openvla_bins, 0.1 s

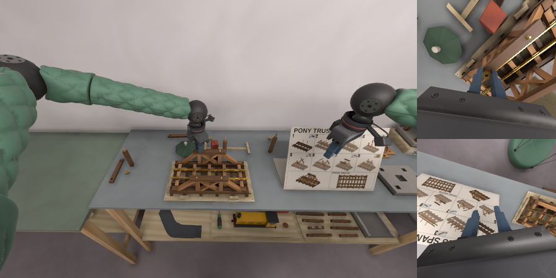R 437 48 580, 1 73 69, -89 32 -33, 34. L -46 46 779, 0 73 68, 53 58 -62, 19. Base. Head 1 43. Camera 1597, 0 -73 -69

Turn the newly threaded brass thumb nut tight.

128 128 128 128 128 128 79 128 128 128 128 128 128 79 128 128 128 128 128
